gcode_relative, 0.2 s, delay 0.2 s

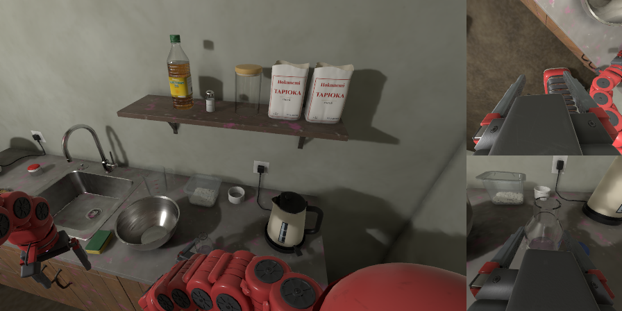R 663 -225 67, 53 -78 -33, -83 -56 0, 80. L 655 170 257, 0 0 -100, 0 -100 0, 80. Camera 162 -46 841, 71 -44 -55, -52 -85 0

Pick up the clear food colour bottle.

T1 G91 G1 X0.1 Y-0.1 Z0.4 A0.0 B0.0 C0.0 S36.0
T2 G91 G1 X0.0 Y-0.1 Z0.0
